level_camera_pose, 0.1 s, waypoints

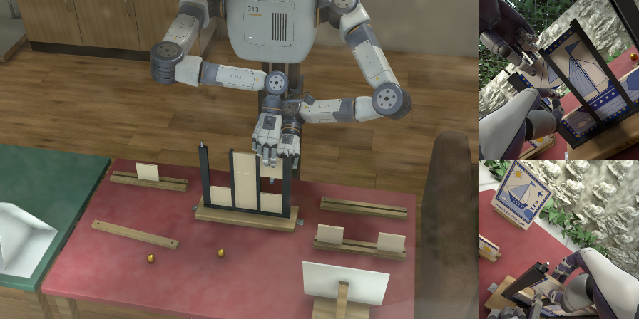R 52 1174 1402, -4 100 -2, -24 -3 -97, 16, tips 15 31 125, 24 62 126, 6 63 126, -10 40 62, -22 40 56. L 78 1290 1451, -11 87 -49, 19 50 85, 0, tips 33 -78 95, 29 -109 122, 5 -40 64, -10 -38 59, -22 -37 55. Base. Camera 1419, -2 64 77, 100 4 0
R513794600496600498476497403016t500500500i500500500m500500500r500500500l500500500 L519822613489587451519550585000t500500500i500500500m500500500r500500500l500500500 B500500500

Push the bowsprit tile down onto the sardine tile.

R512783601i500501500m500499499r500500503l500500503 L519829612t500499500i500497499r500500501
